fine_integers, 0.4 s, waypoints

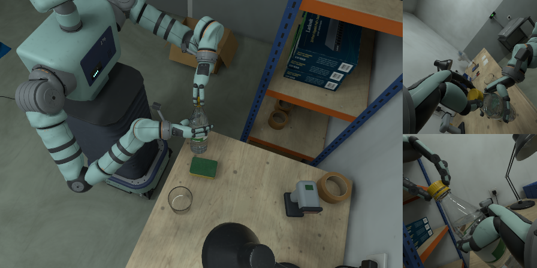R 515 -67 161, 50 83 -24, 86 -45 25, 44, tips 12 12 105, 17 77 107, 3 61 106. L 491 -53 260, 13 -32 -94, -21 91 -34, 21, tips 17 -22 104, 20 -57 105, 1 -54 104. Camera 656 -521 954, -15 45 -88, 93 36 3
51461,-6714,16091,-17350,-13021,-15720,4419,1156,1207,10492,1678,7658,10711,316,6113,10648,49128,-5277,25973,-3599,29833,-5203,2129,1671,-2167,10422,2015,-5729,10545,134,-5384,10399

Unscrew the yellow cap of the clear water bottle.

51376,-6774,16213,-17334,-12995,-15932,3001,1254,3741,10126,1673,6210,10834,403,4963,10287,49138,-5306,25915,-6697,29537,-5306,116,2422,-5652,8783,1667,-2896,9247,399,-4652,10101
